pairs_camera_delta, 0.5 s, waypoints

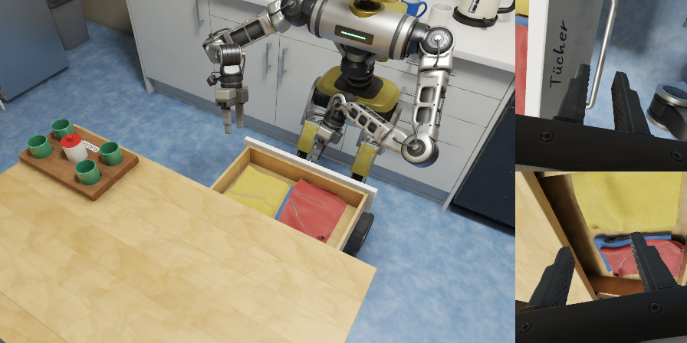R -70 -135 1192, 4 93 37, 48 -34 81, 55. L 200 -50 1352, -34 82 47, 47 -29 83, 23. Base. Camera 1691, 1 -69 -72

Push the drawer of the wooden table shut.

R: position x=+0 y=+0 z=+0 | L: position x=-16 y=+38 z=+23 rotation rx=+0.1 ry=+0.1 rz=+0.1 | base forward=+0 left=+0 turn_left=+0.0
